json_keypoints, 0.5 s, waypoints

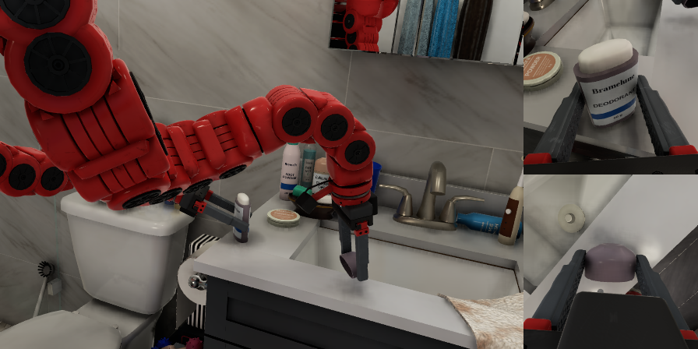R 542 -433 937, 24 -13 -96, -79 -60 -11, 54. L 636 -178 928, 28 -88 -37, -95 -30 0, 53. Camera -230 -532 1314, 90 33 -29, 37 -93 8
{"right": {"points": [513.9, -418.0, 1053.0, 571.7, -410.8, 941.7, 513.1, -455.7, 933.2]}, "left": {"points": [602.1, -72.1, 973.4, 601.0, -189.1, 928.5, 670.3, -167.2, 928.4]}}

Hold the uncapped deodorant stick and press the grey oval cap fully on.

{"right": {"points": [465.0, -350.4, 1021.3, 555.0, -375.9, 939.5, 511.7, -423.1, 932.1]}, "left": {"points": [602.1, -72.1, 973.2, 605.9, -187.6, 928.1, 665.7, -168.7, 928.2]}}
